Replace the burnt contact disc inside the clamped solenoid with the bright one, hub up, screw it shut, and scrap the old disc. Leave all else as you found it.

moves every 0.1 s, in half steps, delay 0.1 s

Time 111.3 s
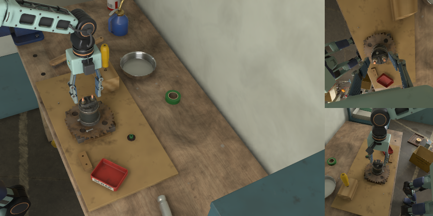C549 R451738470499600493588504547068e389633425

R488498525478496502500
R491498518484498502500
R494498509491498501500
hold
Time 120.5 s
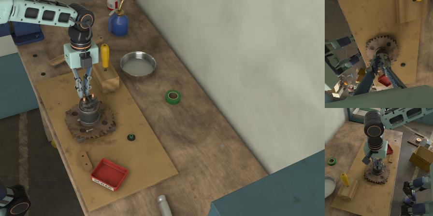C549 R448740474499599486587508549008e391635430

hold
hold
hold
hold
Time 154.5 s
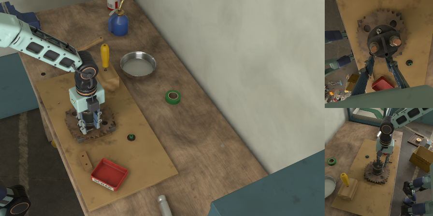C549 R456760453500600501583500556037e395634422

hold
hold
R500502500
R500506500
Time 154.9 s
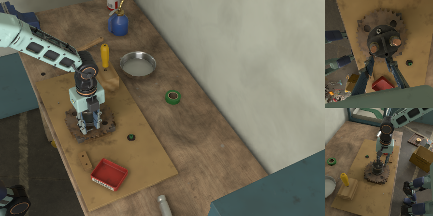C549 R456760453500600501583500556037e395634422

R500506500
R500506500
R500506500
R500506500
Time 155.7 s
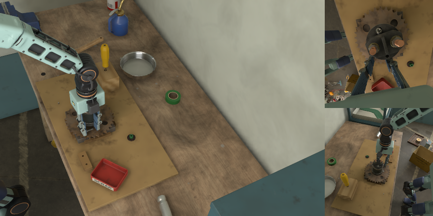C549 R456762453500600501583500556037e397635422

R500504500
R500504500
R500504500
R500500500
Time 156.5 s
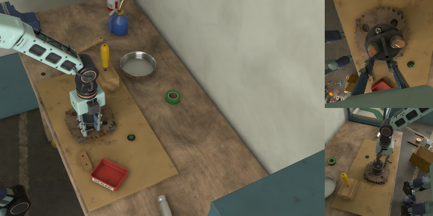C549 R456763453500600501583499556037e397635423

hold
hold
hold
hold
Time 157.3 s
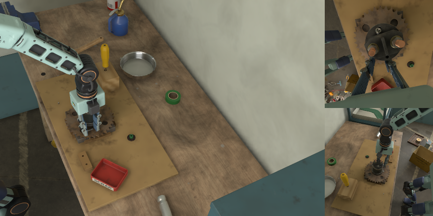C549 R456763453500600501583499556026e397635423

hold
hold
hold
hold
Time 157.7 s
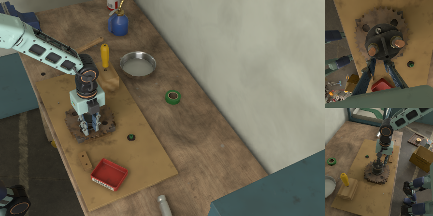C549 R456763453500600501583499556025e397635423

hold
hold
hold
R501490496
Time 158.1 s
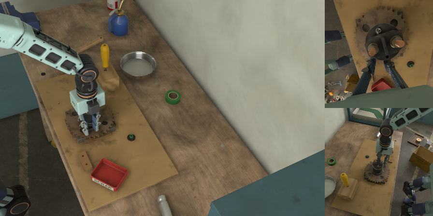C549 R456763453500600501583499556025e397635423

R505480493
R510478487
R513482479
R515486478
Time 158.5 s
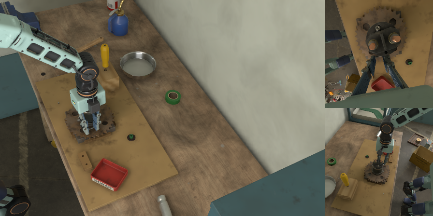C549 R457759451500600501583499556025e396634421

R511490483
R506496490
hold
hold
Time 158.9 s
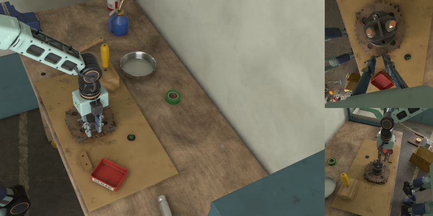C549 R459757447500600501583499556025e396634420

hold
hold
hold
hold
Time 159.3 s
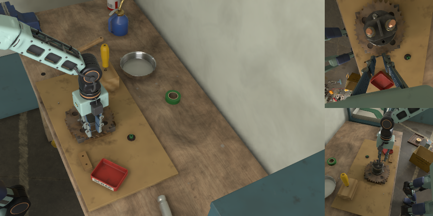C549 R459757447500600501583499556025e396634420

hold
hold
hold
hold
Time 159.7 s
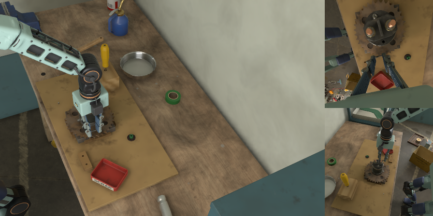C549 R459757447500600501583499556025e396634420

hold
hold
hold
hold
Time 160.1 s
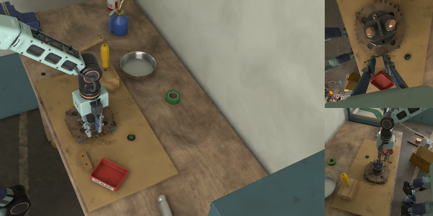C549 R459757447500600501583499556025e396634420

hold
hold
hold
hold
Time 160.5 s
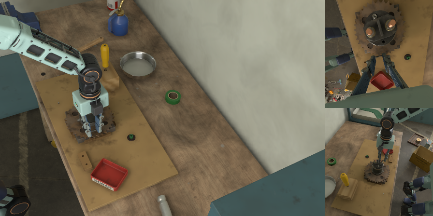C549 R459757447500600501583499556025e396634420

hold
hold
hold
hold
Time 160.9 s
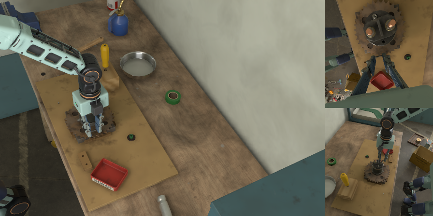C549 R459757447500600501583499556025e396634420

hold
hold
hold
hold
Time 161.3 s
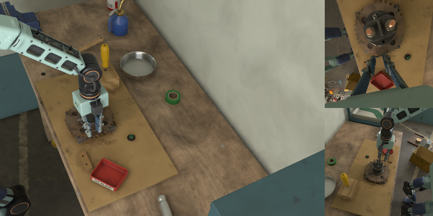C549 R459757447500600501583499556025e396634420

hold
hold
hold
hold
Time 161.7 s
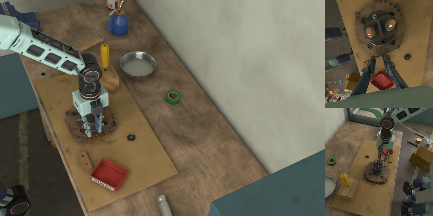C549 R459757447500600501583499556025e396634420

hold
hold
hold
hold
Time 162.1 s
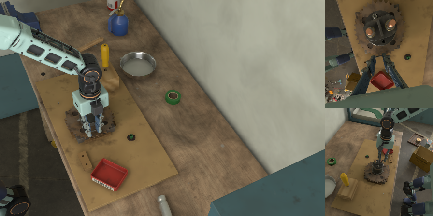C549 R459757447500600501583499556025e396634420

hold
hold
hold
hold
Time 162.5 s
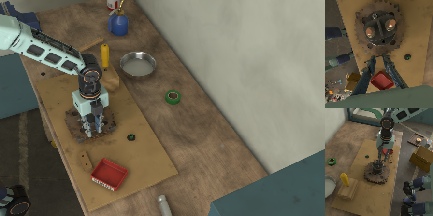C549 R459757447500600501583499556025e396634420

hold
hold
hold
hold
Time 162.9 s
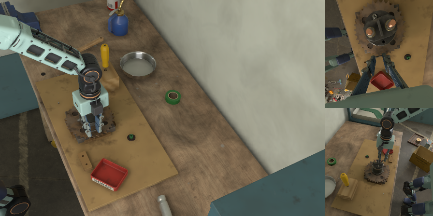C549 R459757447500600501583499556025e396634420

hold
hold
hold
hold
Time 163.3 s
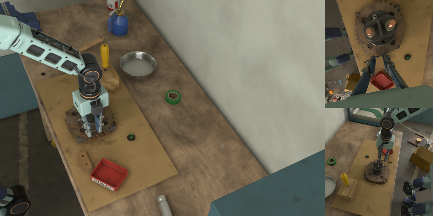C549 R459757447500600501583499556025e396634420

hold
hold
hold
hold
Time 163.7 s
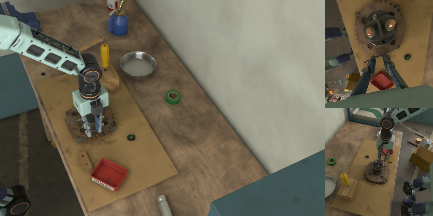C549 R459757447500600501583499556025e396634420

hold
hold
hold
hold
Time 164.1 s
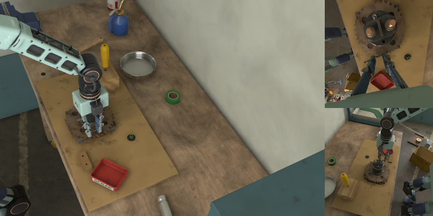C549 R459757447500600501583499556025e396634420

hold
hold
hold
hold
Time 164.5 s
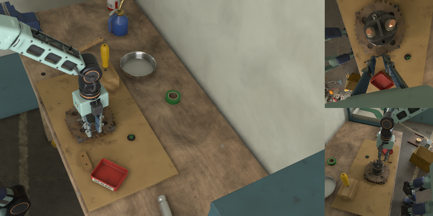C549 R459757447500600501583499556025e396634420

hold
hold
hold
R514500497500512500500
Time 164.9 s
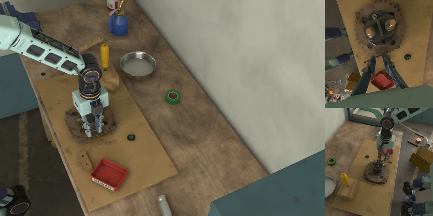C549 R459757447500600501583499556025e396634420

R529502492500524500500
R542502491499534502500
R549504489500540500500
R550504488498544499500
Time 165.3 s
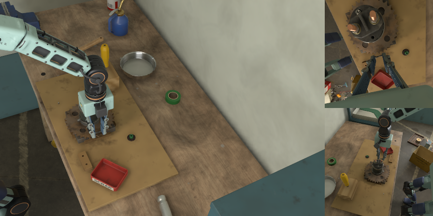C549 R465757446500600501590500543025e399636421

R550502488498544499500
R550502488499544497500
R550504488501544498500
R550504488500544500500
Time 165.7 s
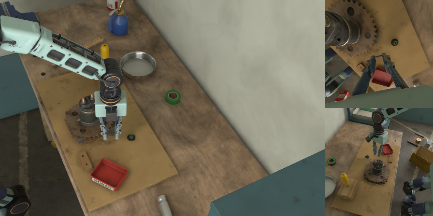C549 R476758444500600500599500511025e406640424

R548504487500544500500
R543506485499542497500
R536508484499542497500
R534508485500544500500
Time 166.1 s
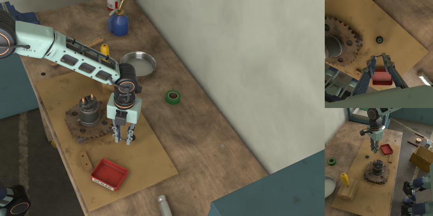C549 R486759441500600500597500478025e413644426

R536510486500544500500
R534510484498542499500
R534510484499544497500
R534508484501544498500
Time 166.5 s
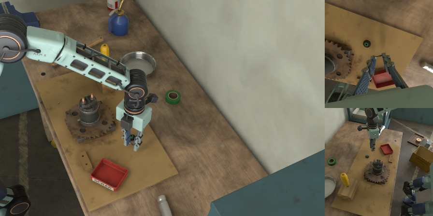C549 R493761437499600500585501447025e418649428

R534508484501544498500
R534508484500542500500e523526513
R533510487500540500500
R528516490499534497500
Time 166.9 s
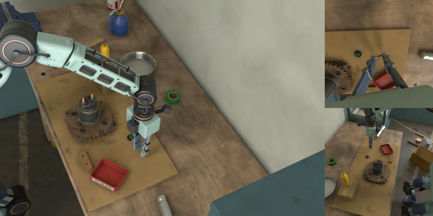C549 R501763434500600500563500422025e423654430

R521520491499526497500
R511522494500516500500
R503522497
R500512500
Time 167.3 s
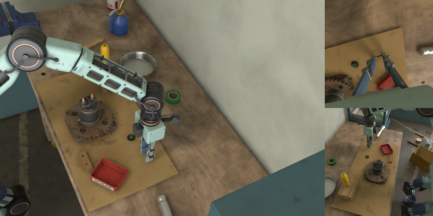C549 R506767432500600500546500411025e427659431

hold
hold
hold
hold
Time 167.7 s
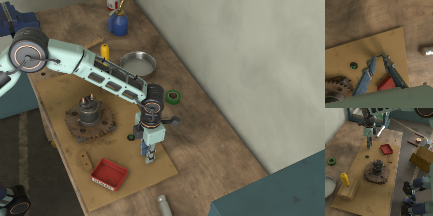C549 R506768432500600500546500411025e428660431

hold
hold
hold
hold
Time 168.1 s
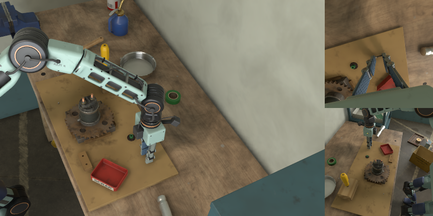C549 R506768432500600500546500411025e428660431

hold
hold
hold
hold
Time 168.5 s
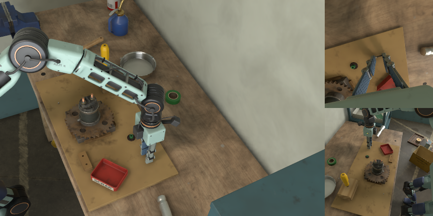C549 R506768432500600500546500411025e428660431

R500502500
R500504500
R500506500
R500506500
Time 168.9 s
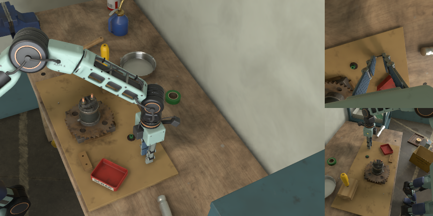C549 R506769432500600500546500411025e428660431

R500506500
R500504500
R500504500
R500504500
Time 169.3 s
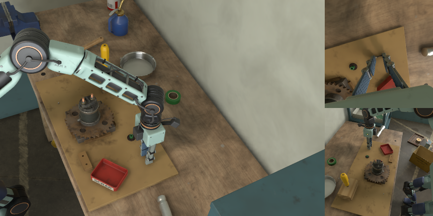C549 R506770432500600500546500411025e428660431

R500506500
R500500500
hold
hold
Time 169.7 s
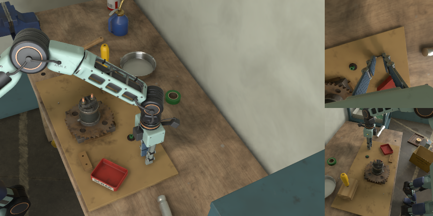C549 R506770432500600500546500411025e428660431

hold
hold
hold
hold
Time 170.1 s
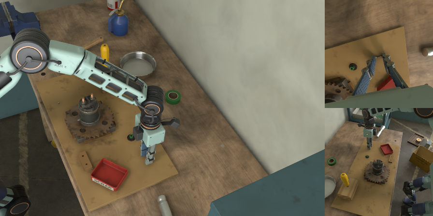C549 R506770432500600500546500411025e428660431

hold
hold
R500500500500500500511
hold
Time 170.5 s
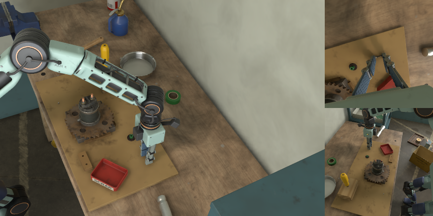C549 R506770432500600500546500411025e428660431

hold
hold
hold
hold
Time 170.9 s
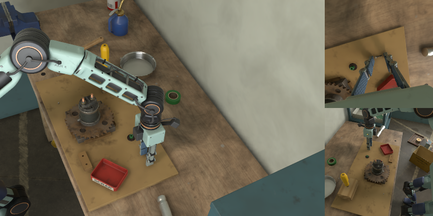C549 R506770432500600500546500411036e428660431

hold
hold
hold
hold
